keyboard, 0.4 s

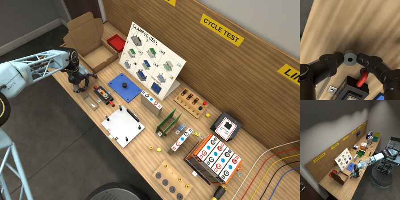R -378 897 538, 0 100 -2, 32 1 95, 19, tips 0 -22 175, 30 94 177, 0 20 178, -30 96 176. Base. Camera 1712, 4 89 45, 100 -4 0

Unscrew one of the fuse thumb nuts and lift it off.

> a1 f9 x14 thumb 0 -6 3 middle 0 9 4 ring 0 -1 0
